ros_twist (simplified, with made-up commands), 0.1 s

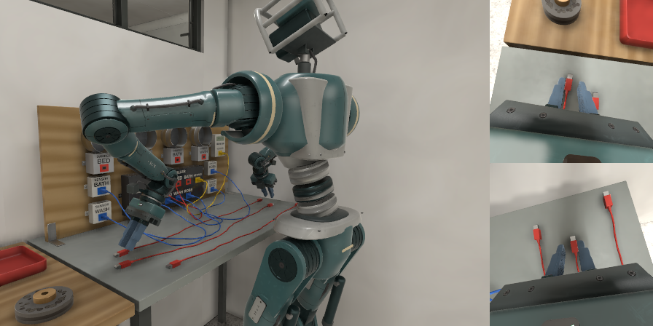R 419 -323 861, 11 -56 -82, -98 -19 0, 25. L 280 425 860, -5 57 -82, 100 8 0, 25. Base. Camera -494 762 1188, 70 -70 -13, -71 -71 2

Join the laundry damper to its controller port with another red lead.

right_twist: {linear: {x: -0.002, y: -0.015, z: -0.022}, angular: {x: 0.00, y: 0.00, z: 0.00}}
right_gripper: {position: 0.025}
left_twist: {linear: {x: -0.002, y: 0.008, z: -0.028}, angular: {x: 0.00, y: 0.00, z: 0.00}}
left_gripper: {position: 0.025}
cmd_vel: {linear: {x: 0.000, y: 0.000}, angular: {z: 0.00}}
